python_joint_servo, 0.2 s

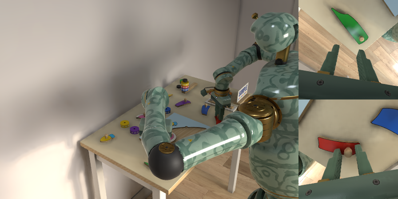R joints 98 46 -101 128 -133 96 0, 409 -166 23, 0 0 -100, 82 -57 0, 27. L joints 101 75 -83 128 129 -115 31, 420 324 125, 0 0 -100, -86 -50 0, 35. Torso joints 195. Base. Camera -117 1014 826, 55 -68 -49, -78 -62 -3
right.servo_j([1.709, 0.798, -1.762, 2.229, -2.324, 1.681, -0.008])
right.gripper.move(0.027)
left.servo_j([1.764, 1.304, -1.446, 2.230, 2.251, -1.999, 0.544])
left.gripper.move(0.035)
torso.move(0.195)
base.move(0.000, 0.000, 0.000)

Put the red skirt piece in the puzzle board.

right.servo_j([1.710, 0.797, -1.761, 2.227, -2.321, 1.682, -0.010])
right.gripper.move(0.000)
